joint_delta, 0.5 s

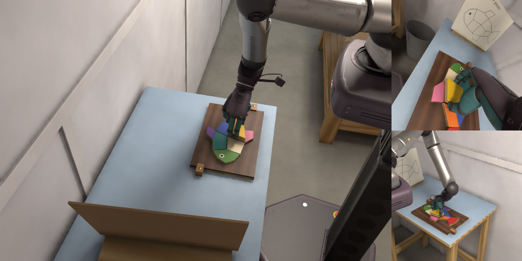R joints -26 78 -36 110 -74 -71 8, 393 66 55, 0 0 -100, 9 100 0, 49, tips 15 15 125, 24 79 125, 6 79 125, -10 43 56, -22 42 51. Torso joints 881. Base. Camera 204 923 909, 26 -66 -71, -92 -38 1

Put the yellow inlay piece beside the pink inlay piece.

R505509504493507503500485t502518498i500491499m500491498r500500500l500500500 B500500500
